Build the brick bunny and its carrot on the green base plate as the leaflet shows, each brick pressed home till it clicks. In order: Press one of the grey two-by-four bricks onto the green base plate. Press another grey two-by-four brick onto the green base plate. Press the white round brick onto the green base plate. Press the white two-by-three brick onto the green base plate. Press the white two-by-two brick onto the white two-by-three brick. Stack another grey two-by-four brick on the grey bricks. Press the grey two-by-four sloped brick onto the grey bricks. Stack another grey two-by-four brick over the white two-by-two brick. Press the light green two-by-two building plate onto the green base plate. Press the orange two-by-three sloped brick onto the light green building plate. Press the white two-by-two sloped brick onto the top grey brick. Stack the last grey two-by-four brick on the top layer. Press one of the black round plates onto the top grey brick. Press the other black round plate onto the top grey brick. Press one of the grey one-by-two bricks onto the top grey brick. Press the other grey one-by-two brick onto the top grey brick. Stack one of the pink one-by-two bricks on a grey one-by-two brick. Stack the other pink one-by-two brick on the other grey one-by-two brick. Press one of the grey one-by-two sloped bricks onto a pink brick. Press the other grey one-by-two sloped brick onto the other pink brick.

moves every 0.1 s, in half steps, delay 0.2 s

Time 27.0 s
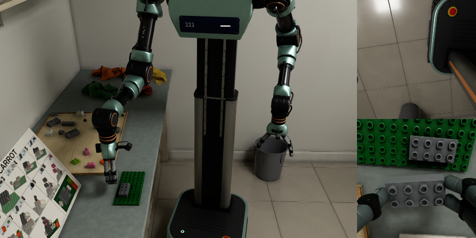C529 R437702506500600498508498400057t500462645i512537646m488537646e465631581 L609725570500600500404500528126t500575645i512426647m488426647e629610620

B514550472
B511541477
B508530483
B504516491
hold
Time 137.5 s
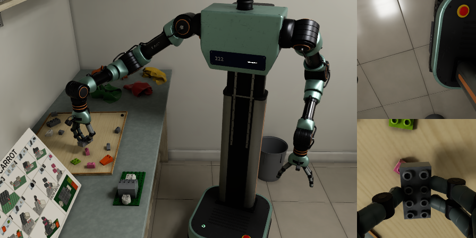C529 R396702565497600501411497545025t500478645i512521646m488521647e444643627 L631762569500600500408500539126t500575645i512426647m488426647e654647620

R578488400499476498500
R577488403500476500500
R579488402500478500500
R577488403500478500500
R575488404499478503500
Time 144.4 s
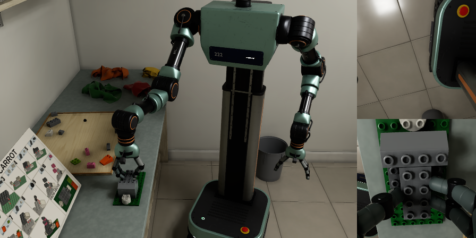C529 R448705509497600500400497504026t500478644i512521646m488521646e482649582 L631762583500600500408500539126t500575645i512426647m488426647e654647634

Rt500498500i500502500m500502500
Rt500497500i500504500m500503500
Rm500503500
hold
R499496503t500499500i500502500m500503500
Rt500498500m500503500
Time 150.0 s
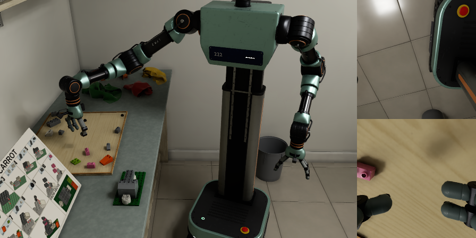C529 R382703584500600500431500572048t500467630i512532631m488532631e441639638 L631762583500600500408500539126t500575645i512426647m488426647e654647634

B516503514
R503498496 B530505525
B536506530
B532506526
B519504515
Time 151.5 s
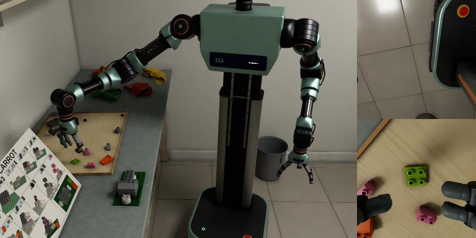C529 R384703551500600500424500565048t500467630i512532631m488532631e437639610 L632762574500600500405500530126t500575645i512426647m488426647e651647626

R500520500
R501522497
R502518499
R501508502
hold
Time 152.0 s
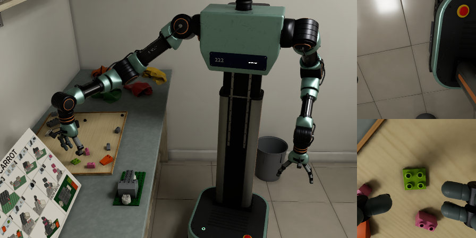C529 R384707551500600500424500565048t500467630i512532631m488532631e438640609 L632762574500600500405500530126t500575645i512426647m488426647e651647626

hold
R503498501
R503502501
R502512499
R501526497499498498500
R502534499
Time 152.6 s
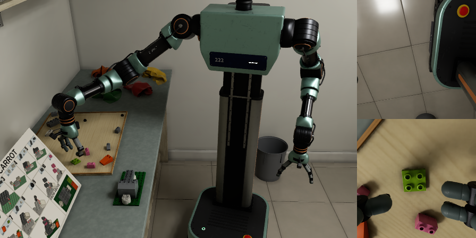C529 R384709552500600500424500565048t500467630i512532631m488532631e439641608 L632762574500600500405500530126t500575645i512426647m488426647e651647626

R502536499
R503532501
R503526501
R501512502
hold
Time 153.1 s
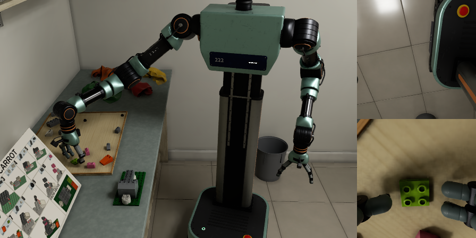C529 R384718551501600500424501565048t500467630i512532631m488532631e441643603 L632762574500600500405500530126t500575645i512426647m488426647e651647626

R503498501
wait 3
Rt500504500i500495500m500495500
hold
Ri500495500m500495500
Rt500506500i500495500m500495500
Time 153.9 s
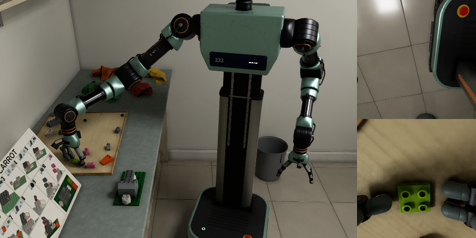C529 R384719551501600500424501565046t500468630i512531631m488531631e442643603 L632762574500600500405500530126t500575645i512426647m488426647e651647626

Ri500495500m500495500
Ri500495500m500495500
Rt500502500i500495500m500495500
Rt500502500i500495500m500495500
Rt500503500i500495500m500495500
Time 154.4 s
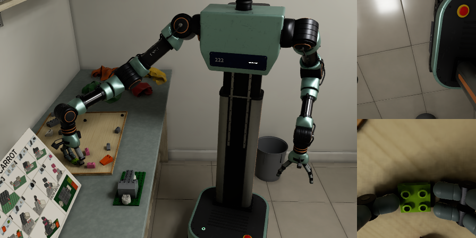C529 R384719551501600500424501565031t500475630i512523631m488523631e442643603 L632762574500600500405500530126t500575645i512426647m488426647e651647626

Rt500499499i500499500m500499500
Rt500501498i500499499m500499499
Rt500502498i500498499m500498499
Ri500498499
Rt500504499i500497499m500497499
hold
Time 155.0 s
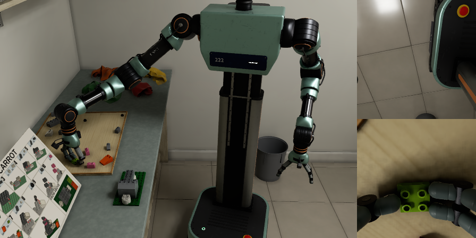C529 R384719551500600500424501565026t500476629i512519630m488519630e442643603 L632762574500600500405500530126t500575645i512426647m488426647e651647626

hold
R502476499i500497499
R508454499500498500500
R538458488500488500500t500504499i500496499m500496499
R573474477500478500500
R588486472500474500500t500505498i500495498
R594490470500472500500t500507497i500495498m500495498
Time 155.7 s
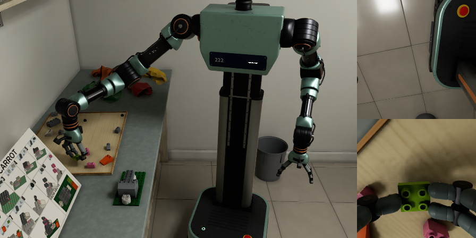C529 R392712548500600500419500558025t500476630i512519631m488519630e441644610 L632762574500600500405500530126t500575645i512426647m488426647e651647626

R591492469500472500500
R591494469500472500500
R590494472500472500500
R592494471501472497500
R591494469501472497500
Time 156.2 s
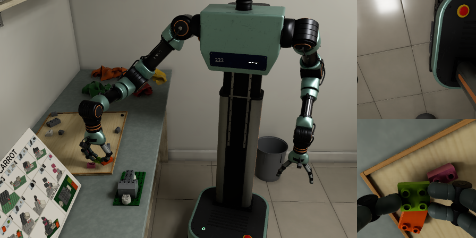C529 R417710539499600500406499534025t500477630i512519631m488519631e450653612 L632762574500600500405500530126t500575645i512426647m488426647e651647626

R591492469500472500500
R588496471500474500500
R582502473500476500500
R556516482500484500500
R525528493502492499500
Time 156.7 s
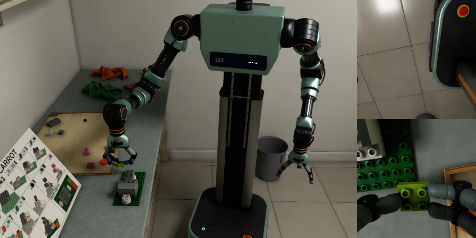C529 R441709531499600500400499509025t500477630i512519631m488519631e465663606 L632762574500600500405500530126t500575645i512426647m488426647e651647626

R506520499
hold
hold
R501498502
R501500502
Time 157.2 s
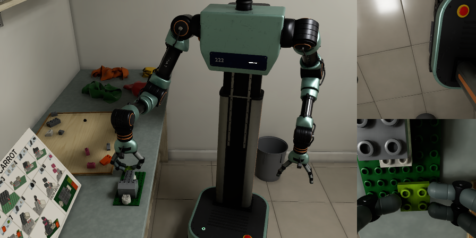C529 R444713530500600501400500505025t500477630i512519631m488519631e469665604 L632762574500600500405500530126t500575645i512426647m488426647e651647626

R501512502497500499500
R502522504
R500524504499502498500
R501518502
hold
R501502502
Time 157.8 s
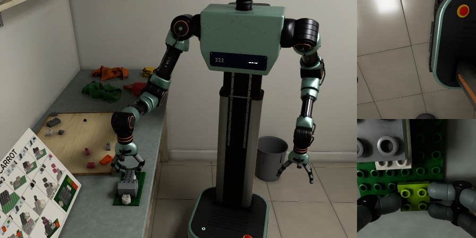C529 R444717530501600500400501506025t500477630i512519631m488519631e469665605 L632762574500600500405500530126t500575645i512426647m488426647e651647626

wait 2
R503500501
R502498499
hold
R500502500
R501508502
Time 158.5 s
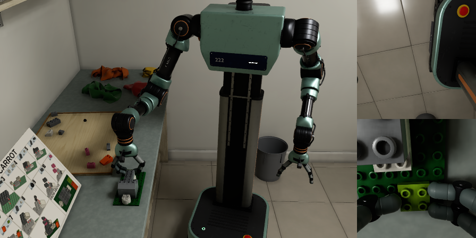C529 R444718530501600500400501506025t500477630i512519631m488519631e469665605 L632762574500600500405500530126t500575645i512426647m488426647e651647626

R501516502
R502520504
R502522504
hold
hold
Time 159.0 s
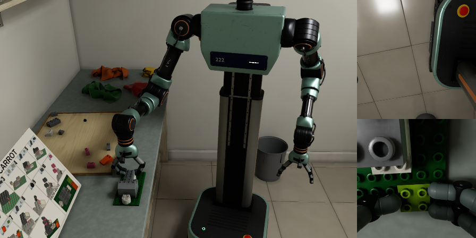C529 R444720530500600499400500506026t500476629i512519630m488519630e470665605 L633762574500600500405500530126t500575645i512426647m488426647e651647626

R501514502
R501508502
R501502502
R501500502
R501500502
hold
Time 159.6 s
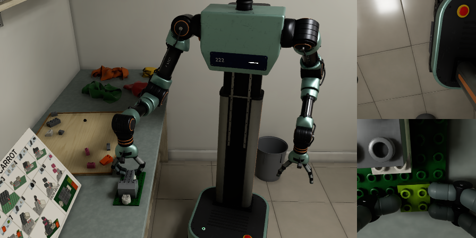C529 R444719530500600499400500506025t500477629i512519630m488519630e470666605 L632762574500600500405500530126t500575645i512426647m488426647e651647626

R501500502
hold
Rt500505498i500496499m500496499
Rt500502500i500498500m500499500
Rt500499500i500501500m500501500
Rt500498500i500502500m500502500
Rt500496500i500504500m500504500
Rt500495500i500505500m500505500
Rt500492501i500509500m500509500
Ri500509500m500509500
R500500500t500494501i500509500m500508500
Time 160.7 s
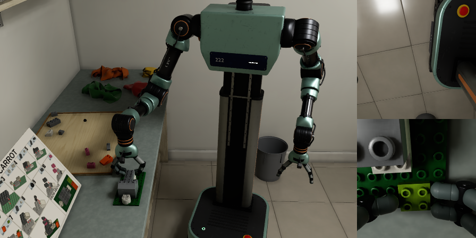C529 R444719530501600500400501506032t500473629i512522630m488522630e470665605 L632762574500600500405500530126t500575645i512426647m488426647e651647626

Rm500506501
Rt500501500i500500501m500500501
Rm500498501
Rt500500501i500499500m500499500
Rt500503499i500496499m500495499
Rt500505498i500494498m500493498
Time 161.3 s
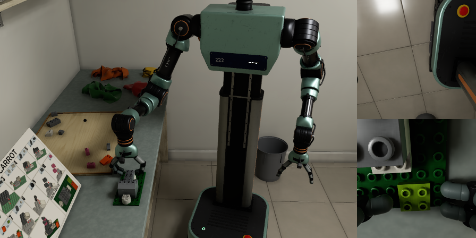C529 R444719530501600500400501506045t500469629i512531631m488531631e470665605 L632762574500600500405500530126t500575645i512426647m488426647e651647626

hold
R501496502t500500501i500500501m500501500
R501484502t500499501i500501501
R500470500t500499501
R500468500
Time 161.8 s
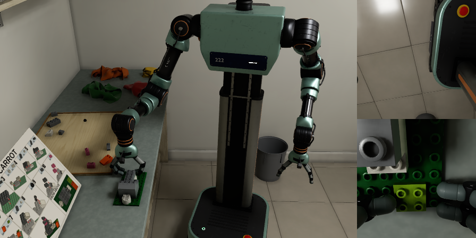C529 R444719530501600500400501506038t500472629i512527630m488527630e469665605 L632762574500600500405500530126t500575645i512426647m488426647e651647626

R500474500
R500486500
hold
R501498502
hold
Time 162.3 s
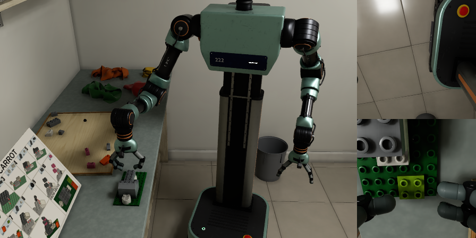C529 R444713530501600500400501506040t500471630i512528631m488528630e468665605 L632762574500600500405500530126t500575645i512426647m488426647e651647626

hold
Rt500495506i500506506m500505506
Rt500484513i500520514m500519514
Rt500468516i500535516m500535516
Rt500464511i500538510m500538510
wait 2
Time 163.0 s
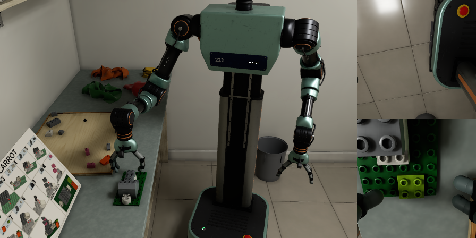C529 R444713530501600500400501506089t500448645i512555647m488554646e468665605 L632762574500600500405500530126t500575645i512426647m488426647e651647626

Rt500492498i500504499m500504499
hold
R501498502500496500500t500502499i500497499m500496500
R494496507501484497500t500512500i500488500m500488500
R488494516503468497500t500512500m500488500
